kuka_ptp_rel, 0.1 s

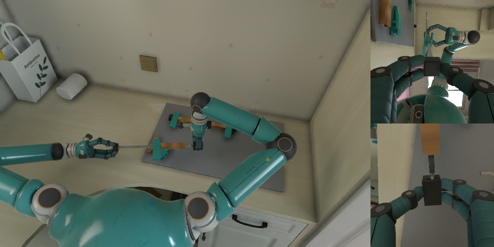R joints 135 86 -74 121 115 -97 62, 431 -215 136, 1 2 -100, 100 10 1, 20, tips 0 -19 145, 12 18 146, -12 18 146. L joints 127 106 -121 132 32 47 -140, 396 130 132, 10 -99 6, 0 6 100, 20, tips 0 19 145, 12 -18 146, -12 -18 146. Torso joints 270. Base. Camera -222 -209 987, 67 5 -74, 6 -100 -1

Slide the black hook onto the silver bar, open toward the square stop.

R: PTP_REL {A1 0.29, A2 -1.84, A3 0.20, A4 -0.03, A5 0.09, A6 0.18, A7 1.86}
R: GRIP(5.2)
L: GRIP(5.3)
